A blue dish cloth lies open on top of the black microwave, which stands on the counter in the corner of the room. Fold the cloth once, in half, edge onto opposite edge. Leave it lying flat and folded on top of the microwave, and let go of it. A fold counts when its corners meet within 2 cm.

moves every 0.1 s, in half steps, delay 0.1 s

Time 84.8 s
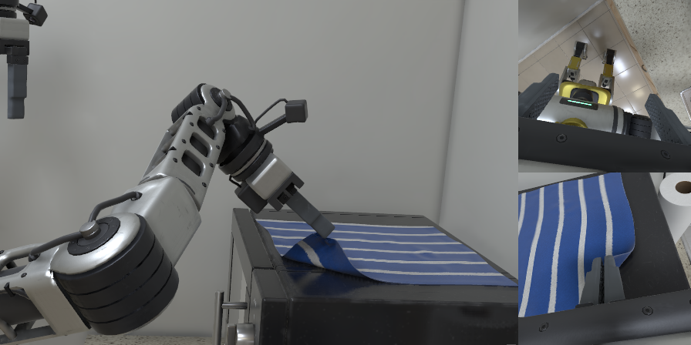C510 R530551465575564515520500402002e473548392 L409526490500600500578500437110e348506506

R591478632500458500500e509460604
R563504656499460498500e509474622
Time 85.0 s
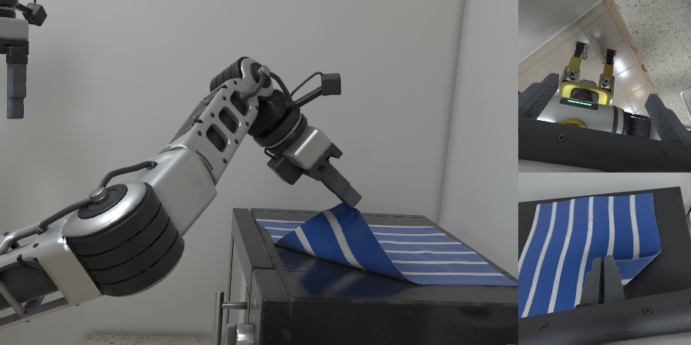C510 R539545477571565527535500406002e474542400 L409526490500600500578500437110e348506506

R522510669501458497500
R480516673502458499500
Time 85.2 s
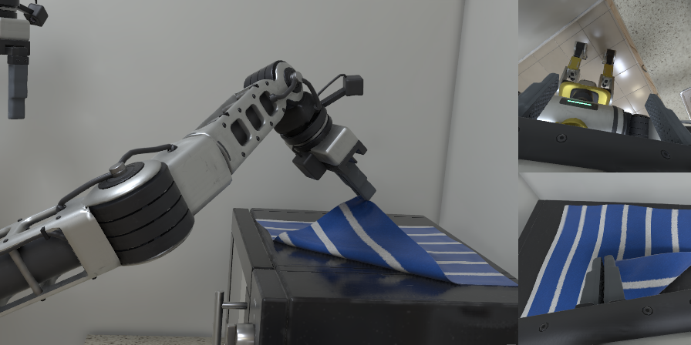C510 R544546494567565537549500413002e475539413 L410526490500600500578500437110e348506506

R448528671502460499500
R405534636502474499500e491500555
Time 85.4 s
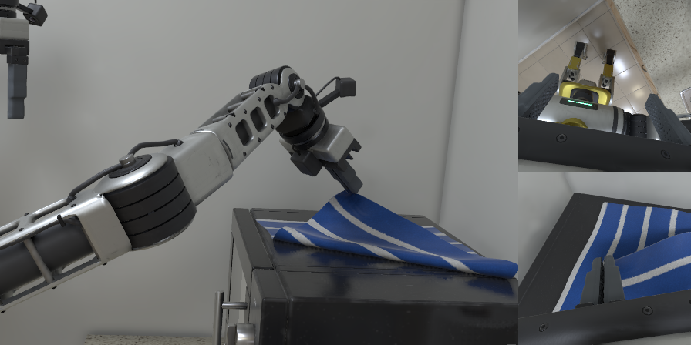C510 R541548513560565547562500421002e474539426 L409526490500600500578500437110e348506506

R368534591e489484510
R389510526e493480477
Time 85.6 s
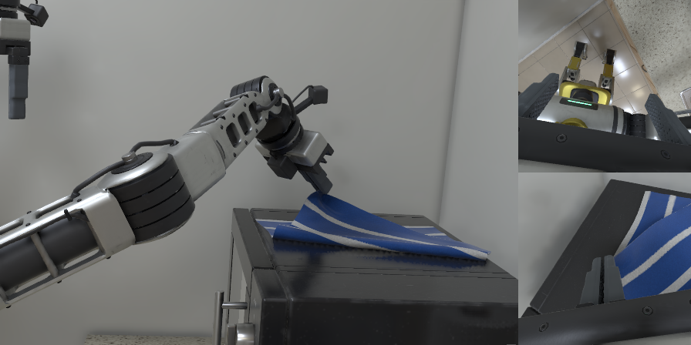C510 R529552526556565552567500426002e473540434 L410526490500600500578500437110e348506506

R437488474500498500500
R478486464
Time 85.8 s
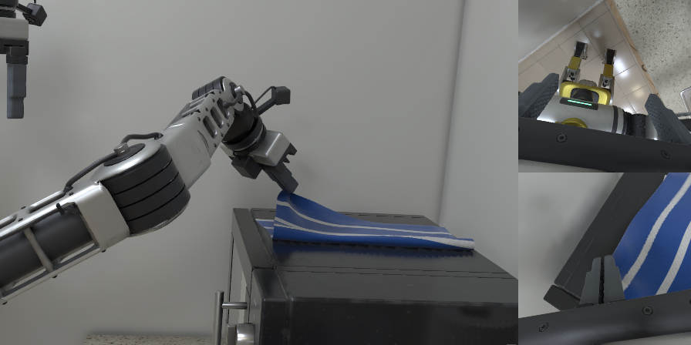C510 R518552527557564552567500426002e472537432 L409526490500600500578500437110e348506506

R494494483
R499498498
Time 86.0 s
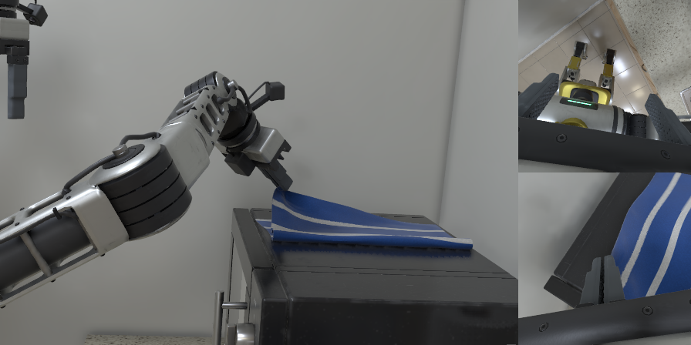C510 R516551523556564552568500427002e473537427 L409526490500600500578500437110e348506506

hold
hold
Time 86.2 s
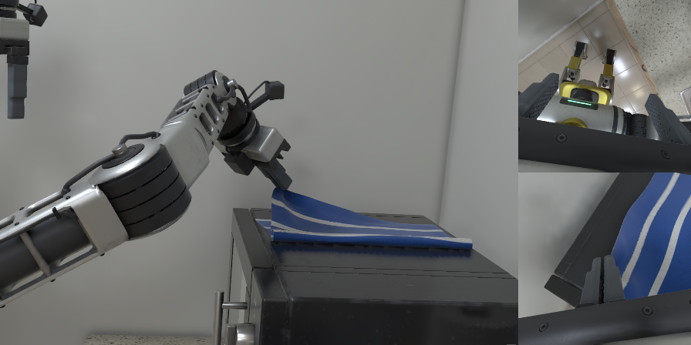C510 R516551523556564552568500427002e473537427 L409526490500600500578500437110e348506506

hold
hold
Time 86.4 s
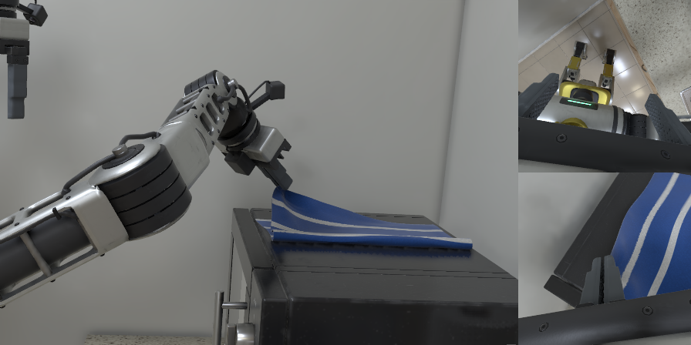C510 R516551523556564552568500427002e473537427 L409526490500600500578500437110e348506506

R492506497
R485512496
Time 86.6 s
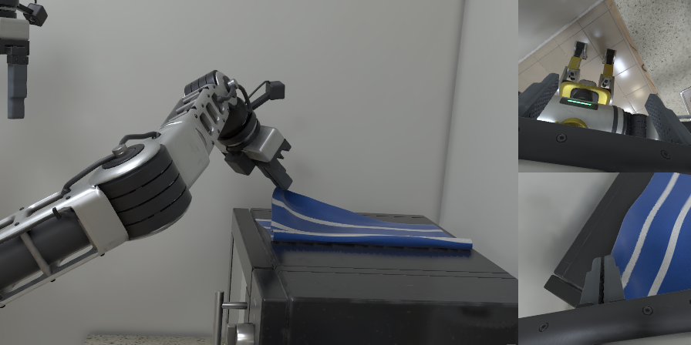C510 R516551523556564552568500427002e473537427 L409526490500600500578500437110e348506506

R487524502
R491536509
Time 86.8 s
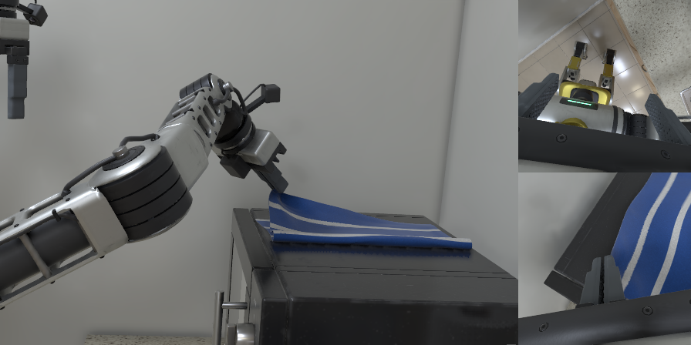C510 R514552523556564552568500427002e473537426 L409526490500600500578500437110e348506506

R494542510
R496538506
